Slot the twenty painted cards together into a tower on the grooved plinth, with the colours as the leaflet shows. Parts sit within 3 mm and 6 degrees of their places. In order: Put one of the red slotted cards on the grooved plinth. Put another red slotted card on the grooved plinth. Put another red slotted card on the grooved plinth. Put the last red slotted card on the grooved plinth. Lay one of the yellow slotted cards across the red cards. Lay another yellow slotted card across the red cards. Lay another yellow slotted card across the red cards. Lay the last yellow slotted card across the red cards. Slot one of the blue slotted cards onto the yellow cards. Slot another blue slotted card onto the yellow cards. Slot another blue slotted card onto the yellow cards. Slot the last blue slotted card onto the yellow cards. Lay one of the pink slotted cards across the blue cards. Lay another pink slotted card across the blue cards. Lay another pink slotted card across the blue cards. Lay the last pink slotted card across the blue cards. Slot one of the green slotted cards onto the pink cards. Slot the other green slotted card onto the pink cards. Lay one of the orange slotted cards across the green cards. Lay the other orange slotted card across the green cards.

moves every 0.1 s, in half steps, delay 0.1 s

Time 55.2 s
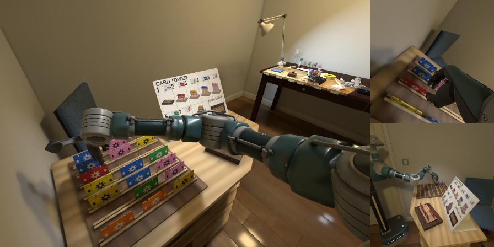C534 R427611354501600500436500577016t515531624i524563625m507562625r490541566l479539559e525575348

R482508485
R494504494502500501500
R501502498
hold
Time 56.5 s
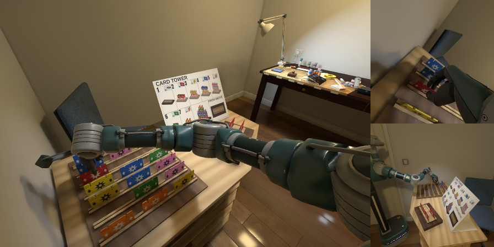C534 R423621351500600500437500578007t515535624i524558625m507557625r490541566l479539559e521580343

R503504499t500504500i500494500m500495500
R501502498t500504500i500495500m500496500
Rt500501500i500499500m500499500
Rt500505498i499497498m499498498r500500499l500500499
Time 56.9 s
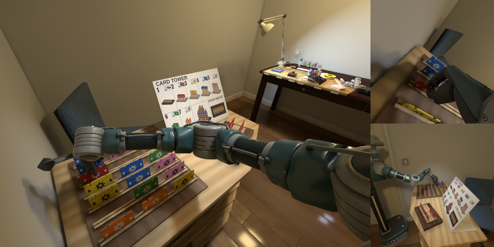C534 R423622351500600500437500578000t515538625i524552626m507552626r490541566l479539559e521580343

Rt501510496i498496497m499496497r500500497l500500497
Rt501513495i498494497m499494497
Rr500500497
Rr500500497l501501498
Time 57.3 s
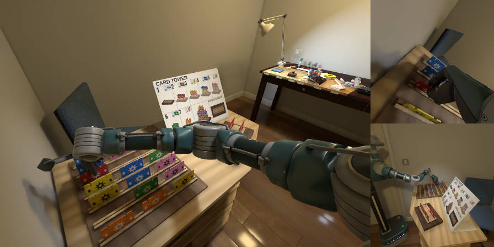C534 R422623351500600500437500578000t515539624i523552625m506552625r490541563l479539557e521580343

R503490499l501501498
R503476499r500500497l501501498
R503456499l500500498
R503442497r500501497l500500498
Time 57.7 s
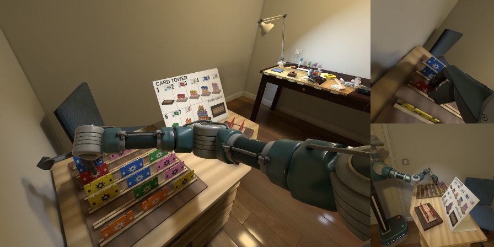C534 R423619351500600500437500578000t515540624i523552625m506552625r490541560l479540554e521578344

R513440500
R527444509r500501498l500501498
R547456518500496500500
R568466525503494499500r500501498
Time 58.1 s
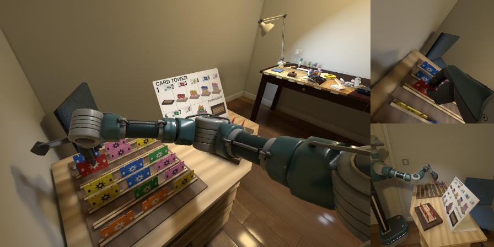C534 R425608352500600500437500578000t515540624i523552625m506552625r490542558l479540552e523575346

R584478532503494499500
R596488536503492499500
R601496538501492498500
R601498538501492498500
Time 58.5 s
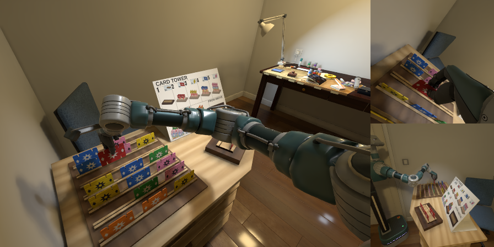C534 R446603360500600502433498574000t515540624i523552625m506552625r490542556l478541551e546572357

R599498537503492499500
R601498538503492499500
R601500540501492498500
R601498540501492498500
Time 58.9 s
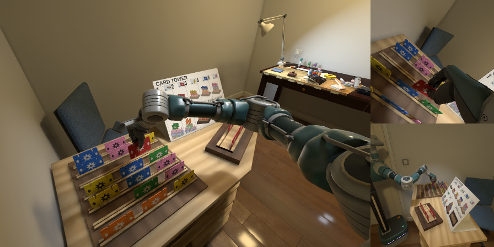C534 R468603369500600504429497570000t515540624i523552625m506552625r490542556l478541551e571564361

R601500538503492499500
R601498538503492499500
R601498538501492498500
R601498538501494498500
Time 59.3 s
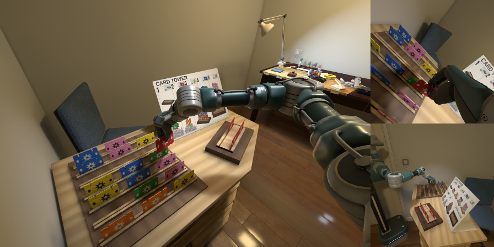C534 R490603378501600506424496565000t515540624i523552625m506552625r490542556l478541551e593544357

R601500538503494499500
R601500538503492499500
R601498540501492498500
R601498540501492498500
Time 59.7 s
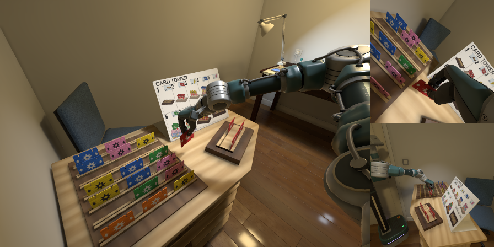C534 R509603386501600508421496561000t515540624i523552625m506552625r490542556l478541551e604528350

R601500538502492501500
R601500540502492501500
R597502538503494499500
R587508535504494499500
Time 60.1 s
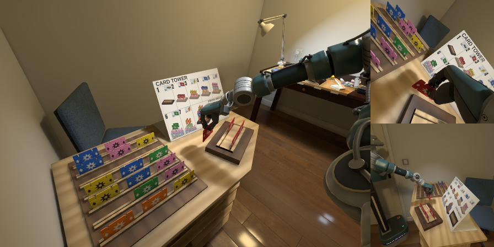C534 R531603395501600509417496556000t515540624i523552625m506552625r490542556l478541551e611513340

R572518526503494499500
R553528518501494498500
R530530510
R509526503
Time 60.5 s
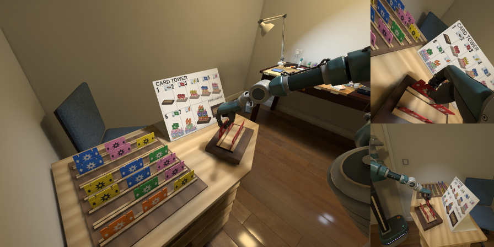C534 R549608403501599511415495553000t515540624i523552625m506552625r490542556l478541551e620520336

R501518498
hold
hold
hold
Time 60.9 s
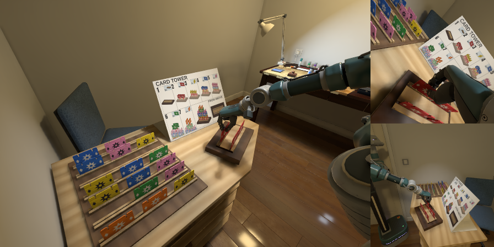C534 R549611403501599511415495552000t515540624i523552625m506552625r490542556l478541551e620521336

hold
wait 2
R497500495503498499500
R497502495507496498500
R496504494508498501500
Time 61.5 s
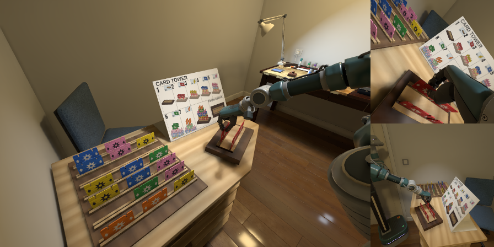C534 R549611403502599513414495551000t515540624i523552625m506552625r490542556l478541551e619521336

R497506495
R499506496
R499508497
R497510497
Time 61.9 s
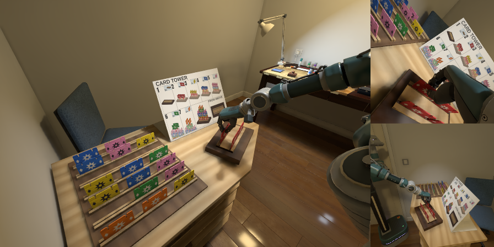C534 R549613403501599516414493551000t515540624i523552625m506552625r490542556l478541551e618520337

R497510497
R497508495
R497504495501498498500
R496502492
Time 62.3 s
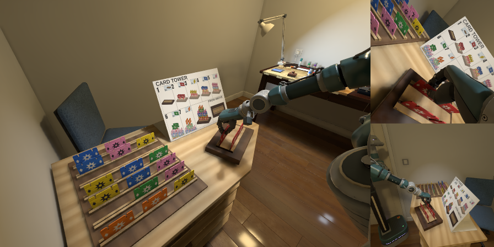C534 R549615403502599515414493551000t515540624i523552625m506552625r490542556l478541551e618520338

R496500494500500500500
R497500495497502501500
R500502500495502503500
R501504503492500504500
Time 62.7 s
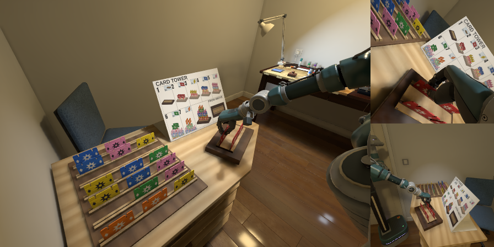C534 R549615402502599514414494551000t515540624i523552625m506552625r490542556l478541551e618520338

R499504502492498506500
R499504502492500506500
R502504501492500504500
R502502501495500503500
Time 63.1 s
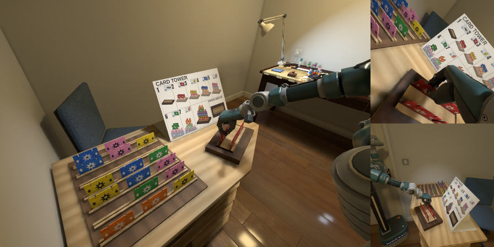C534 R549616403498600508414494551000t515540624i523552625m506552625r490542556l478541551e621527337

R500502500
hold
hold
hold
hold
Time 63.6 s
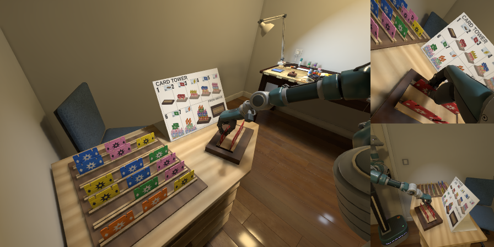C534 R549617403497600506414494551000t515540624i523552625m506552625r490542556l478541551e622530337

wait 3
Rt501506498i499497499m500497499
Rt500499500i500499500m500499500
R499498497i500501500m500501500
R501496498t500499500i500502500m500502500
R499496497t500499500i500503500m500503500
R499494497t500498500i500503500m500503500
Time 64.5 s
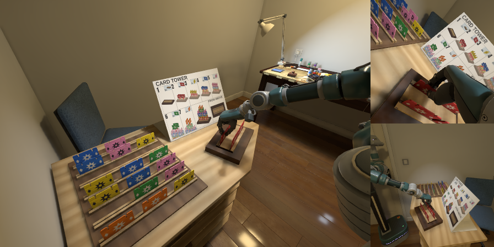C534 R550616403497600506414494551001t515538624i523554625m506553625r490542556l478541551e622530337

R499486497t500493500i500508500m500508500r500500503l500500502
R499474497t500495500r500499504l500499503
R496468494t500496500r500497504l501497504
R491468489500502500500r500499505l501498505
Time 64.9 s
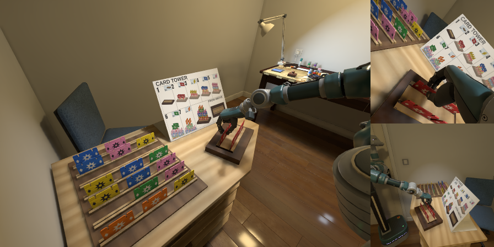C534 R549613403497600506414494551013t515533624i523560625m506560625r490542559l478541553e623529336

R482472477500504500500
R471480461500506500500r500500504l500500503
R459488444498510499500
R445488436500510500500r500500502l500500501
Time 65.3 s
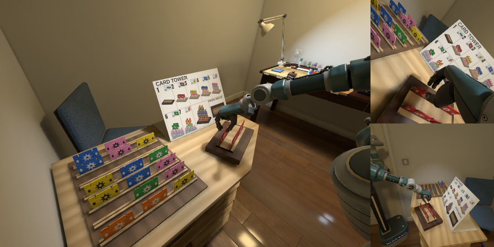C534 R545607397497600506416494554016t515532624i523562625m506562625r490540564l479539558e619517335

R438504414494512500500l500500501
R436514407492514499500
R432512408496518501500
R432504414500518500500
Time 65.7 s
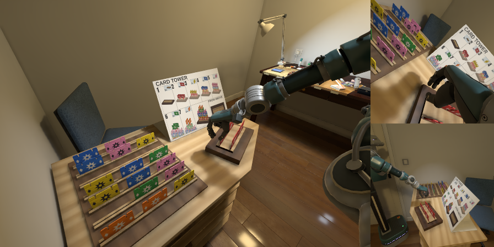C534 R534608383499600503420497560016t515531624i523562625m506562625r490541566l479539559e614512336

R435506415498516499500
R433508415498514499500
R435508417498514499500
R438508420498514499500
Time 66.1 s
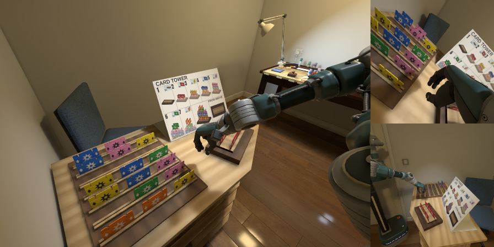C534 R518610362499600502429497571016t515531624i523562625m506562625r490541566l479539559e611530346

R446508427499512497500
R456508437499510497500
R465508453498508499500
R477510467498506499500
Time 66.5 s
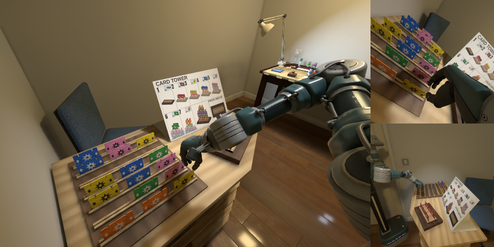C534 R507611349500600501435499576016t515531624i523562625m506562625r490541566l479539559e600540354

R488508479
R495504490
R499502496
hold
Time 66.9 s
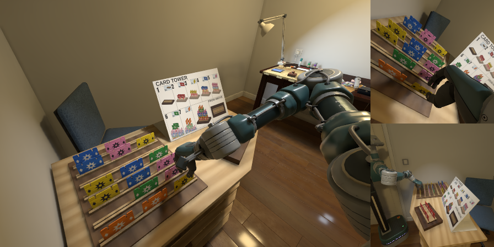C534 R504613344500600500437500578016t515531624i523562625m506562625r490541566l479539559e594545357

hold
hold
R500506500
R497518501
R497528501t500504500i500495500m500495500
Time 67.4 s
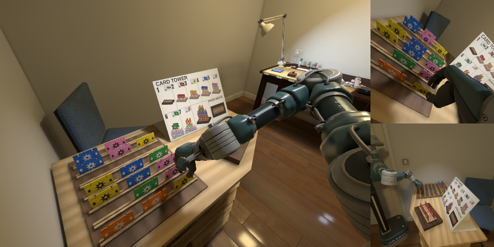C534 R504614344500600500437500578016t515531624i523562625m506562625r490541566l479539559e594546357

R498534499
R501530498i500495500m500495500
R501520498t500503501i500495500m500495500
R501512498t500503501i500495500m500495500
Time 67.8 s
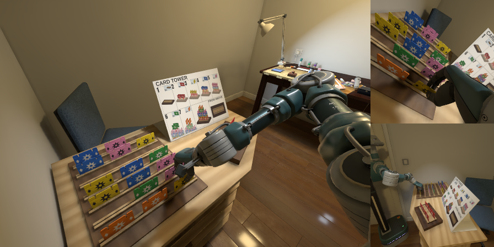C534 R503621345500600500437500578007t515535624i523557625m506557626r490541566l479539559e592548358

R501506496t500504500i500495500m500495500
R501502498t500506500i500495500m500496500
R501500498t500504499i500499499m500499499
Rt501508497i499497498m500497498r500500499l500501499
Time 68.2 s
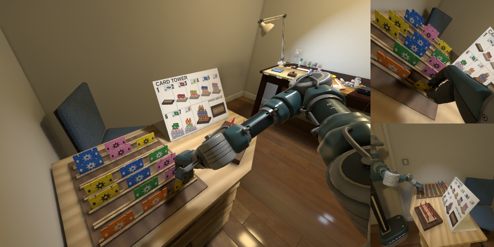C534 R503623345500600500437500578000t515538625i524552626m506552626r490541566l479539559e591548358

Rt501513495i499495497m500495497r500500497l501500497
Rt502513495m500494497l501501497
Ri499494498r500500497
Rr499500497l501500498
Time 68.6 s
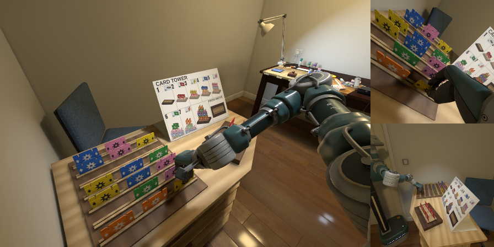C534 R503623345500600500437500578000t515540624i524553625m507553625r491541563l479539557e591548358

R501490496m499494497l500500498
R501476498t501512496r500500497l500500498
R503458499
R504442499500502500500r500501497l500501498
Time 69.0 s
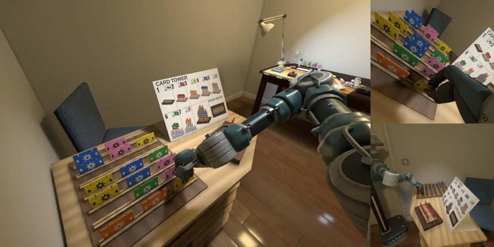C534 R503620345500600500437500578000t515540624i524552625m506552625r490540560l479540555e592548358

R510436508500508500500
R521440520500516500500
R534450532502524501500r500501498l500501498
R544460544503532499500
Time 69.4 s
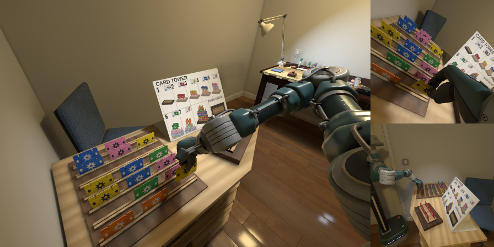C534 R507606348500600500444500583000t515540624i524552625m506552625r490541558l478541552e599541355

R549470548503538499500
R551478550502538501500
R551484550502538501500
R551486549503538499500
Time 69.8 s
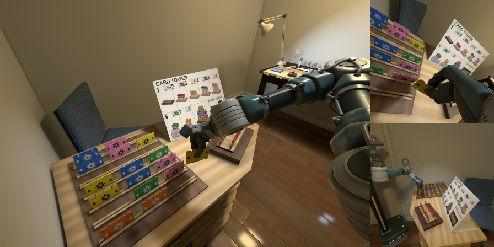C534 R518600359499600502469498595000t515540624i524552625m506552625r490542556l478541551e607534350

R551488550503538499500
R551488550503538499500
R551488550503538499500
R549488550503538499500
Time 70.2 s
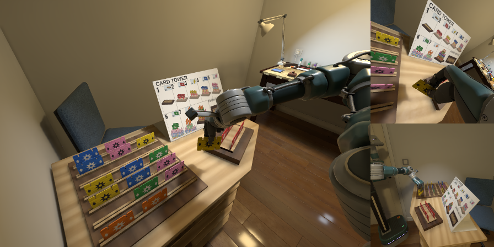C534 R527598370500600503494497600000t515540624i524552625m506552625r490542556l478541551e610531347

R549488550502538501500
R551490550503538499500
R551492550503538499500
R551494550503538499500
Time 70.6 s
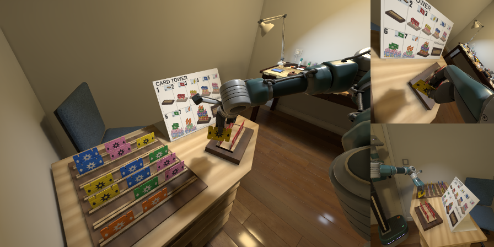C534 R540596382501600503526496596000t515540624i524552625m506552625r490542556l478541551e613528344

R548498547503536499500
R543504542503532499500
R530510529502522501500
R516516514502512501500
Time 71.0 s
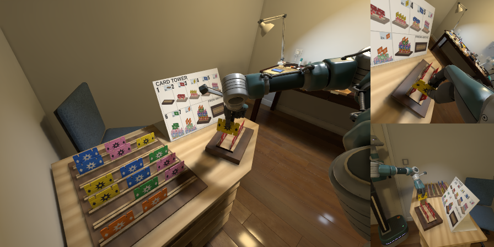C534 R549596392502600504548495588000t515540624i524552625m506552625r490542556l478541551e613528344

R507514504
R500506500501502498500
hold
hold
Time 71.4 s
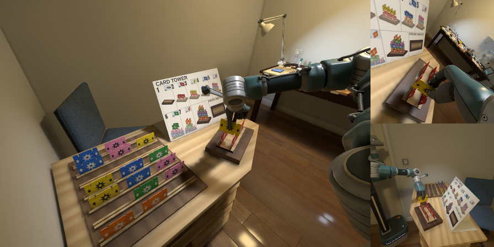C534 R551599394503600504553495585000t515540624i524552625m506552625r490542556l478541551e613528345

hold
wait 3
R501502496
R501506496
R501508496
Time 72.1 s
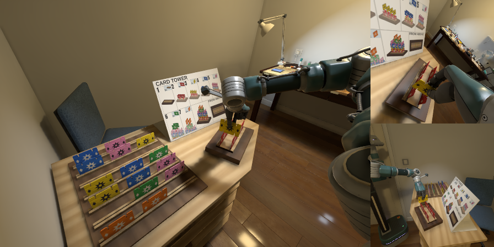C534 R551599394503600504553495585000t515540624i524552625m506552625r490542556l478541551e613528345

R501510498
R501510498
R501510498
R499510497
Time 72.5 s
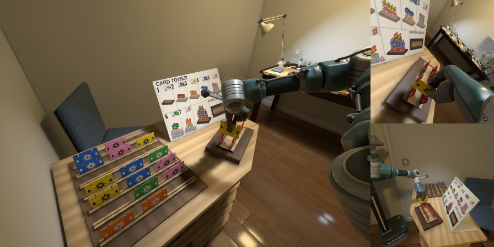C534 R552601394503600504553495585000t515540624i524552625m506552625r490542556l478541551e612528345

R499510497
R501510498
R501508498
R499508497
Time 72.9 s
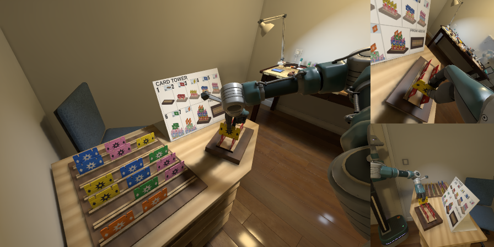C534 R552604394503600504553495585000t515540624i524552625m506552625r490542556l478541551e612529346

R499510497
R501510498500498500500
R501510498
R501508496
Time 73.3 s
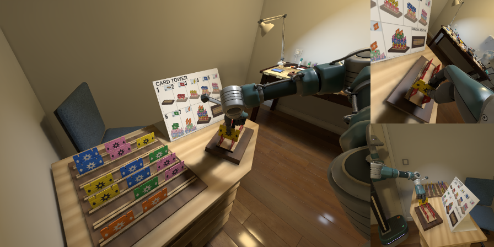C534 R552606394503600504552495585000t515540624i524552625m506552625r490542556l478541551e611529346

R501506498t500512495i498493497r499501500
hold
R499500497
hold
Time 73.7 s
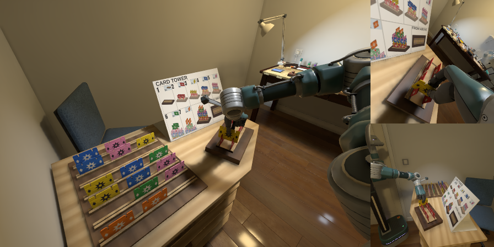C534 R552608394503600504552495585000t515540624i524552625m506552625r490543556l478541551e611529346

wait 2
R501500498
Rt502513496i498495498
R501498498
R500496500t501509497i499496499m500495498
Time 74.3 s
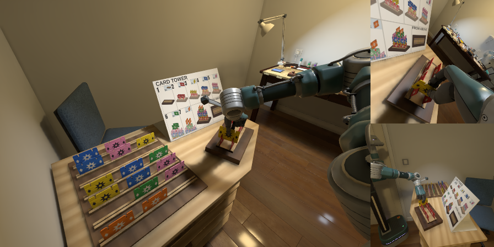C534 R552608394503600504552495585000t515540624i524552625m506552625r490543556l478541551e611530346

R498496499t500503499i500498499m500498499
R499496497t500499500i501500500m500501500
R499496497t500499500i500501500
R501494498t500498500i500502500m500502500
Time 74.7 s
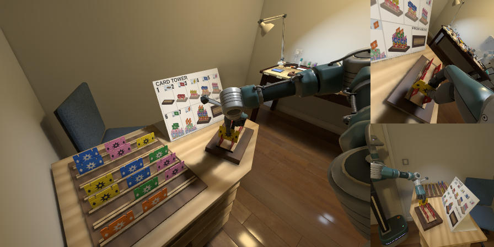C534 R551607394503600504552495585000t515539624i524553625m506553625r490543556l478541551e611530346

Rt500498500i500502500m500503500
R501494498t500494500i500506500m500507500r500499501l500499501
R501482498t500494500i500508500m500508500r500499504l501498503
R499468497l501498505
